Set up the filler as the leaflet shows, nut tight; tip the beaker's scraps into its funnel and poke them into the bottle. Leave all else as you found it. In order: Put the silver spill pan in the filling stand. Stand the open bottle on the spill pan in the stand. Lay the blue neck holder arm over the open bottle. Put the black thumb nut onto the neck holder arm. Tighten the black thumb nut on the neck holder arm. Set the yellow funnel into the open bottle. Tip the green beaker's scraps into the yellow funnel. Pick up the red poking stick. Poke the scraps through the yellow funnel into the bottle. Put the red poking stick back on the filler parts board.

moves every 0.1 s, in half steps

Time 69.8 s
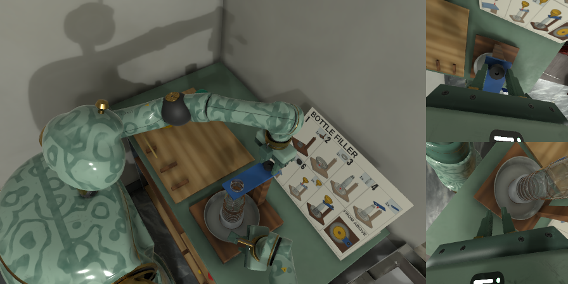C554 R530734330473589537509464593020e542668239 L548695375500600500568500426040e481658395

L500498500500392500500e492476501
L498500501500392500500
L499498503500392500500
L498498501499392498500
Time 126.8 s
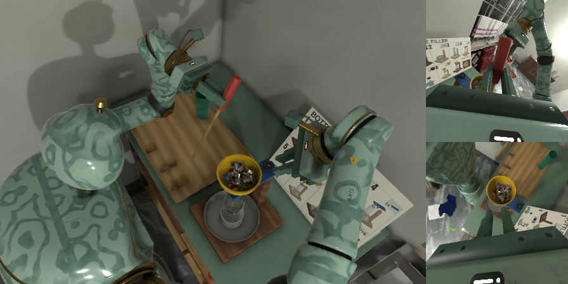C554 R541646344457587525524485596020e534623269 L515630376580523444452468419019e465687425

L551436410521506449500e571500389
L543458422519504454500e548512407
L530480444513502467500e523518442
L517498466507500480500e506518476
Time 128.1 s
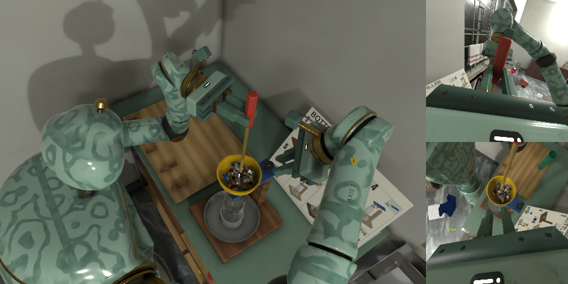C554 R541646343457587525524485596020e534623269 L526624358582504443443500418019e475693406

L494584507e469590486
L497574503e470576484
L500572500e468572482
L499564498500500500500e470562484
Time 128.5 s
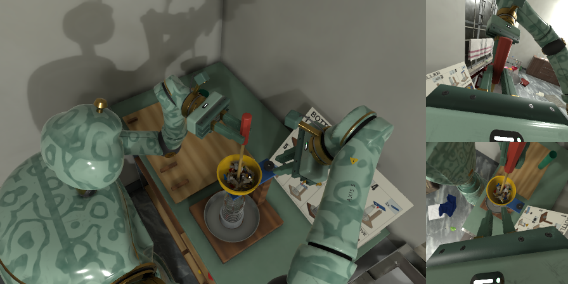C554 R541646343457587525524485596020e534623269 L525642359582503443443500418019e468710403

L503504501e500504500
L508440503e530440516
L519424512e533424520
L526450518e521450509
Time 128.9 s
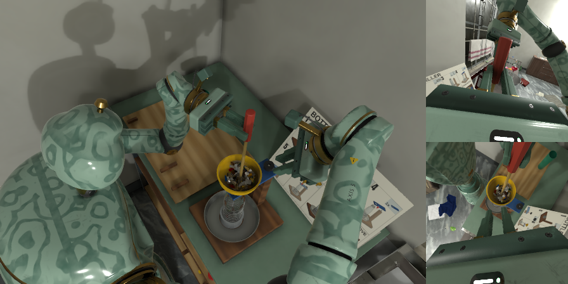C554 R541646343457587525524485596020e534623269 L527636360582504443443500418019e471704405

L515496511e503498497
L495538498e485540489
L478566487e469568482
L472566483e466566483
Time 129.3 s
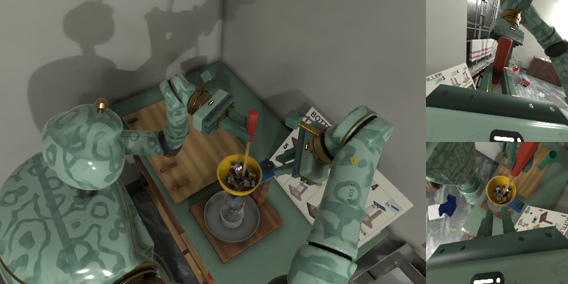C554 R541646344457587525524485596020e534623269 L528641361582503443443500418019e469710403

L477508490e494508502
L482444498e524444525
L476426509e525426538
L467450515e509450535
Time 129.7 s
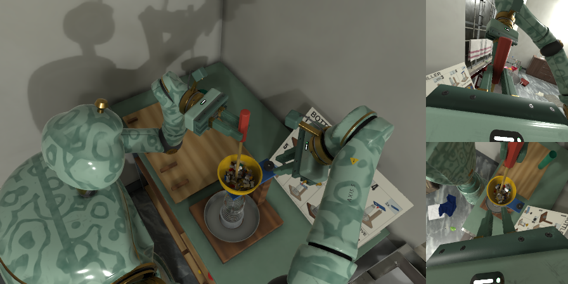C554 R541646343457587525524485596020e534623269 L523636360582503443443500418019e470704406

L480494510e496498512
L503536497e488540485
L523566487e478568464
L526568484e477566457
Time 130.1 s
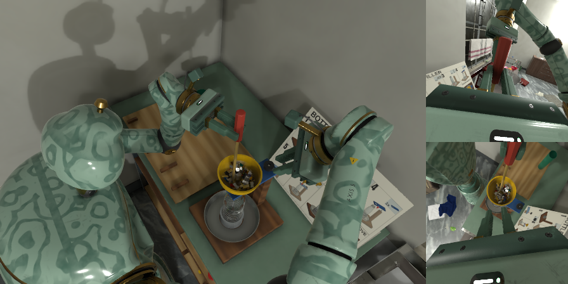C554 R541646344457587525524485596020e534623269 L522639361582503443443500418019e468710405

L518508485e503508480
L507442485e534442504
L501426474e540424504
L500450466500500500500e526444507
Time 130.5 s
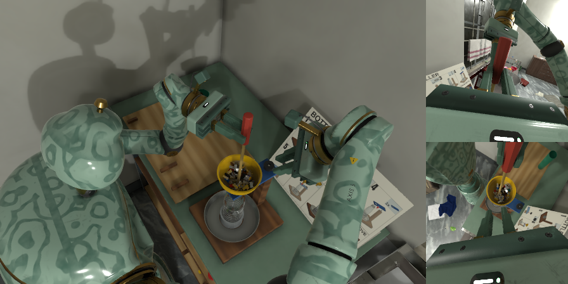C554 R541646344457587525524485596020e534623269 L525636357582504443443500418019e472704403

L499494479e499488520
L498538505
L497566527
L497566531e458568503
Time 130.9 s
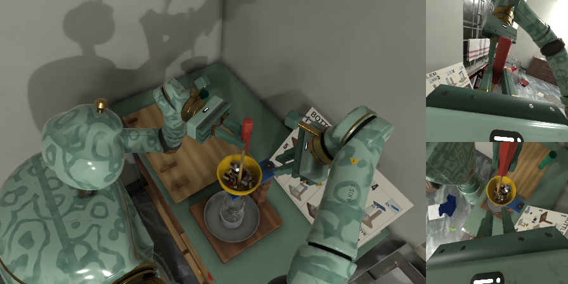C554 R541646344457587525524485596020e534623269 L525641356582503443443500418019e468708406

L497506520e491506510
L498440507e525442520
L500438500e526438518
Le510476505
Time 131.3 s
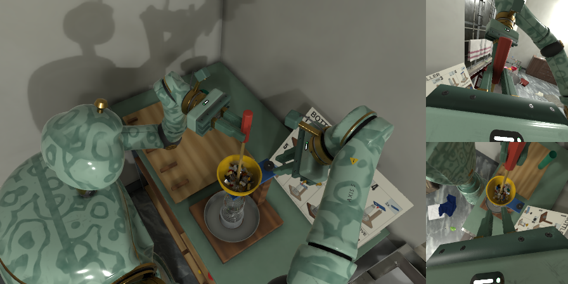C554 R541646343457587525524485596020e534623269 L525636359582504443442500418019e470703409

L498496501
hold
L497498499
L477484519
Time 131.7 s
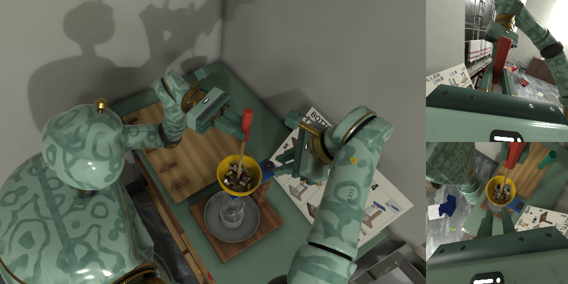C554 R541646344457587525524485596020e534623269 L525636359582503443443500418019e470703408

L451462546
L442470533e484470549
L452500492e492496514
L483516444e510508477
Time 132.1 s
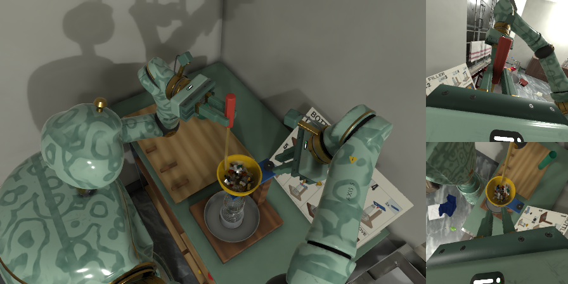C554 R541646344457587525524485596020e534623269 L515632364582503443443500418019e467699416

L512510414e530500450
L547502422e533498436
L576502452e526506439
L584504502e510510464
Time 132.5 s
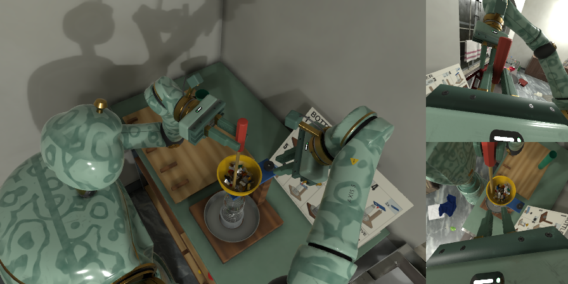C554 R541646343457587525524485596020e534623269 L524633350582504443442500418019e473699405

L575504546e498510494
L540504577e486510525
L499504588e477512545
L458504569e469510553
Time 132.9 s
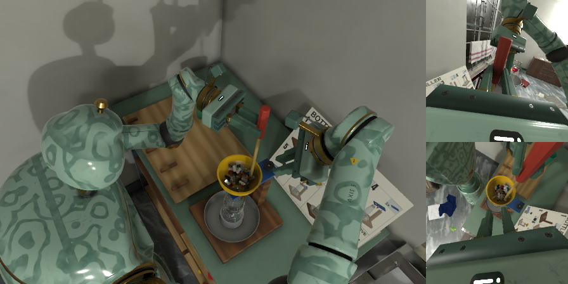C554 R541646344457587525524485596020e534623269 L533634363582503442442500418019e471702408

L429502540e468508551
L424502497e477504535
L433504459e492496514
L464504433e511492485
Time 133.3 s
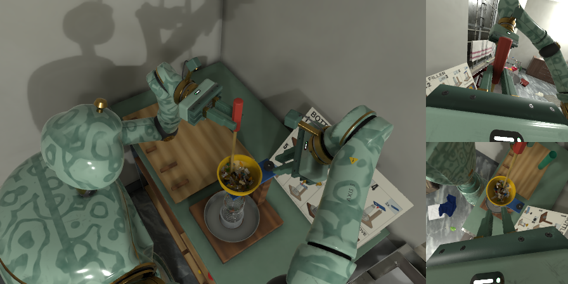C554 R541646344457587525524485596020e534623269 L519635364582503443443500418019e466703416

L499502423e526492462
L535502440e528498451
L558502467e521504454
L561504503e509508473
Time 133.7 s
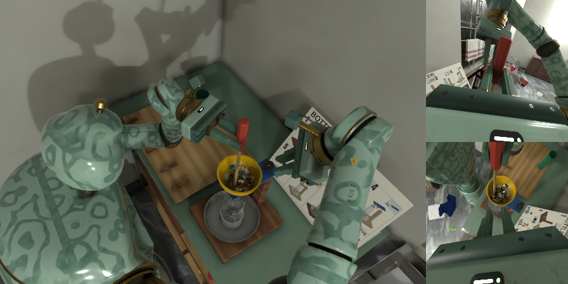C554 R541646343457587525524485596020e534623269 L525636352582504443443500418019e471702407

L553504533e499508496
L528504556e487508518
L498502563e480508533
L467502549e476508537
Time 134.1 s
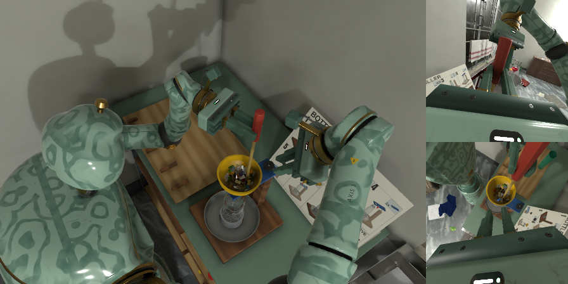C554 R541646344457587525524485596020e534623269 L531637362582503442442500418019e469704410

L448502526e477508535
L445502497e483504523
L454504470e495500508
L476504454e508498488
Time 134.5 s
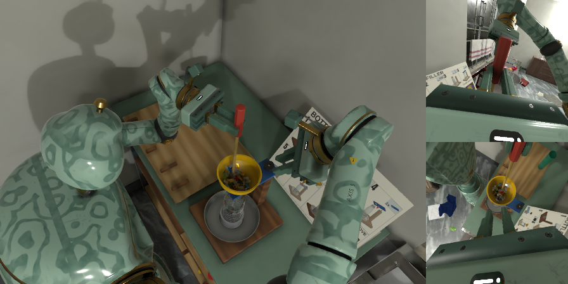C554 R541646344457587525524485596020e534623269 L521638362582503443443500418019e466705414

L500502449e517498472
L523502459e520500467
L539502479e515502471
L542504503e506506483
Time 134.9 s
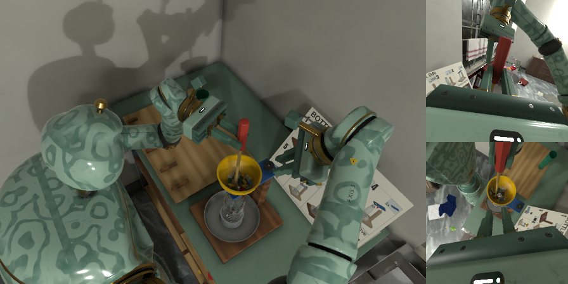C554 R541646343457587525524485596020e534623269 L525639355582503443443500418019e469705408

L534504521e499506496
L515504535e491506510
L496502540
L479502529
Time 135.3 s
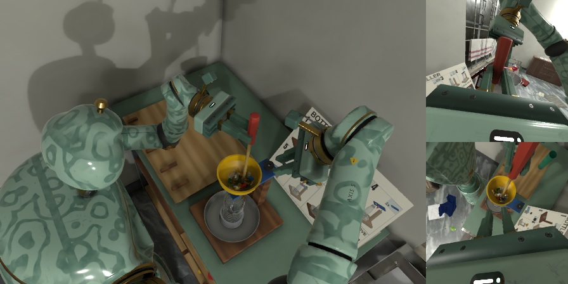C554 R541646343457587525524485596020e534623269 L529639361582503443443500418019e468706410

L469502514
L469502497
L474504482
L492522479e496522484
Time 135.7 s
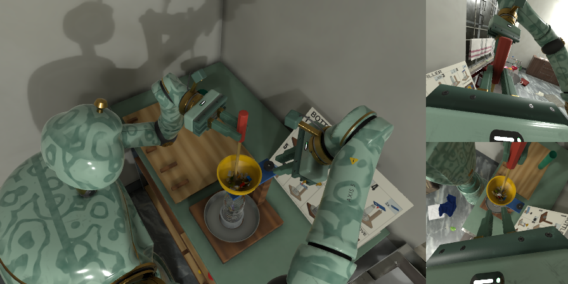C554 R541646344457587525524485596020e534623269 L523640362582503443443500418019e465707413

L511544485e489544470
L516514492e502514482
L508450499e526452507
L489408511e533410530
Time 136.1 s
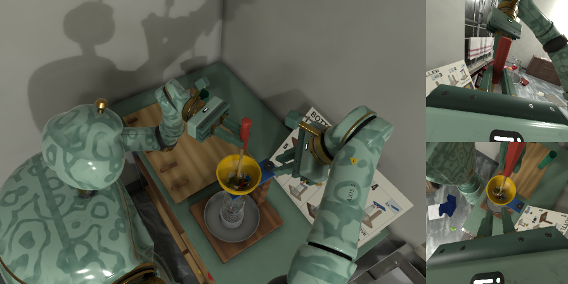C554 R541646344457587525524485596020e534623269 L525641359582503443443500418019e467707410

L471402524e519404544
L471428526e507432536
L484468515
hold
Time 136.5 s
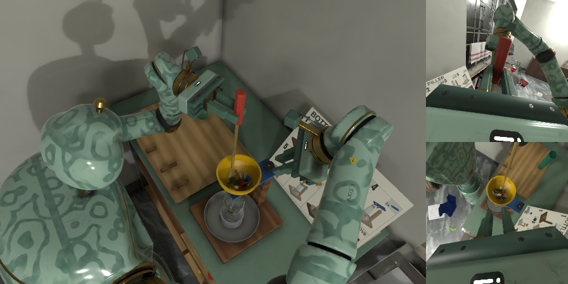C554 R541646344457587525524485596020e534623269 L521626363582503443443500418019e469693417

hold
hold
hold
L487512511
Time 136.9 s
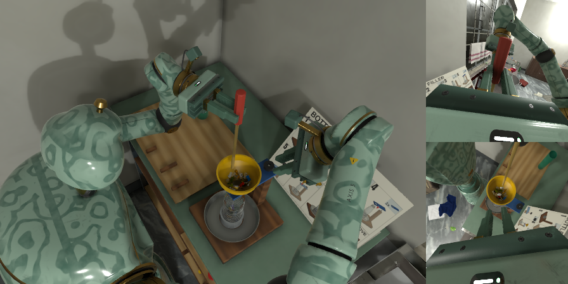C554 R541646344457587525524485596020e534623269 L521626364582503443443500418019e469693417

L475526518
L466530500
L469526469
L492518433e520506467
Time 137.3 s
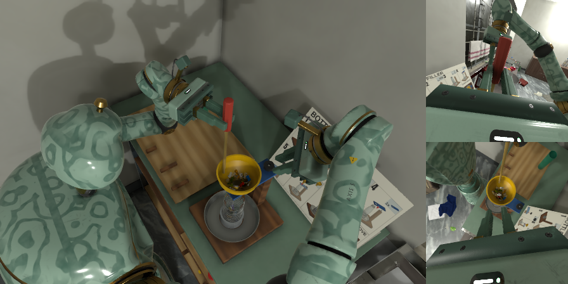C554 R541646344457587525524485596020e534623269 L515633361582503443443500418019e466698419

L522508412e537498441
L557502429e537500435
L582502467e524506446
L584504517e507512474
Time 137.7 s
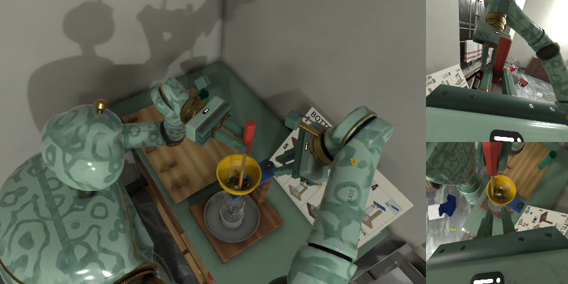C554 R541646343457587525524485596020e534623269 L528634350582504442442500418019e473698407

L567504558e494510502
L527504582e480510531
L487502584e471510547
L448502560e466510551
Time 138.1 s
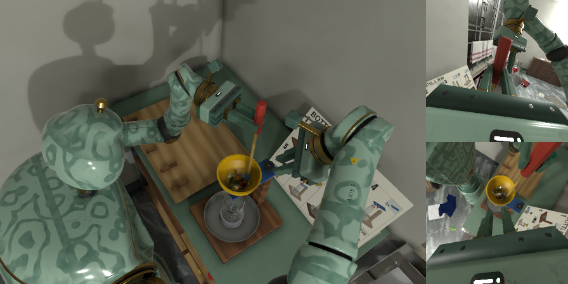C554 R541646344457587525524485596020e534623269 L532634364582503442442500418019e469701412

L425504528e467508547
L426504485e481502529
L440502450e500494504
L475502428e519490478
